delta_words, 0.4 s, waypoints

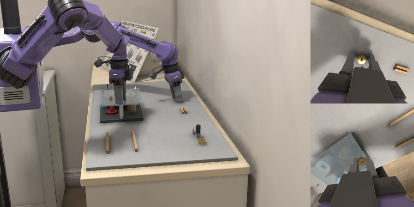R -138 475 1466, 0 100 0, -24 0 -97, 25. L 85 546 1698, 20 98 5, 26 0 -97, 44. Base. Camera 574, -1 32 95, 100 2 0

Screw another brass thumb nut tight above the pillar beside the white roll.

R near 1 cw 23 close 11 L right 0 B500500500
